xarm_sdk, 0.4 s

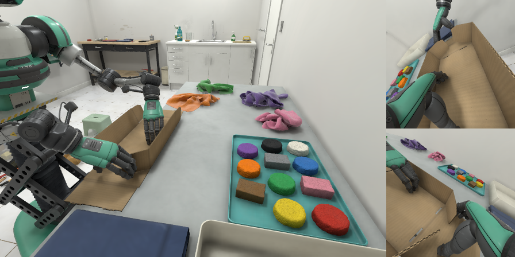R 563 -211 853, 1 26 -97, 97 21 7, 84, tips 15 -3 125, 21 97 125, 4 96 125, -13 97 122, -28 97 106. L 569 36 828, 1 -2 -100, -35 94 -2, 96, tips 15 23 117, 21 -117 117, 4 -118 118, -12 -118 115, -28 -115 95. Base. Camera 878 -609 1228, -18 86 -47, 98 21 0
right.set_servo_cartesian([563.0, -210.9, 852.9, 175.7, -14.6, 103.4])
right.set_gripper_position(745)
right.move_thumb(15.5, -2.6, 124.6)
right.move_index(20.6, 97.2, 125.2)
right.move_middle(4.2, 96.0, 125.3)
right.move_ring(-12.5, 96.7, 121.5)
right.move_little(-27.6, 97.1, 106.1)
left.set_servo_cartesian([568.7, 35.8, 828.3, -178.7, 0.2, -159.6])
left.set_gripper_position(850)
left.move_thumb(14.9, 23.5, 116.6)
left.move_index(21.1, -116.8, 117.4)
left.move_middle(3.9, -117.8, 118.5)
left.move_ring(-12.3, -117.8, 115.0)
left.move_little(-28.3, -114.6, 94.7)
base.move(0.0, 0.0, 0.0)

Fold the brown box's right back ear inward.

right.set_servo_cartesian([557.2, -183.1, 851.0, 178.1, -15.1, 96.2])
right.set_gripper_position(740)
right.move_thumb(15.5, -2.7, 124.6)
right.move_index(20.9, 96.0, 125.5)
right.move_middle(4.2, 96.1, 125.3)
right.move_ring(-12.5, 96.9, 121.5)
right.move_little(-27.5, 97.3, 106.3)
left.set_servo_cartesian([568.3, 39.4, 816.6, -180.2, -0.5, -158.8])
left.move_thumb(17.6, 20.9, 117.6)
left.move_index(20.7, -116.8, 117.4)
left.move_middle(1.9, -105.3, 122.5)
left.move_ring(-12.4, -118.6, 114.5)
left.move_little(-28.3, -114.7, 94.8)
base.move(0.0, 0.1, 0.0)
